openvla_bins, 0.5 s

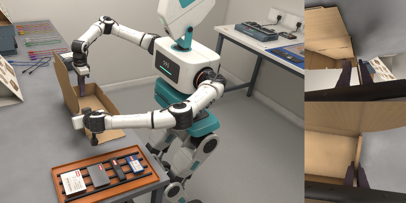R -372 -45 1509, -8 84 53, -52 -49 70, 9. L -322 60 1265, -48 -8 87, -86 25 -45, 26. Base. Camera 1708, 8 -84 -54

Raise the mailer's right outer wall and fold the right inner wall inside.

120 121 140 128 128 128 0 137 134 96 100 126 159 51 128 128 128
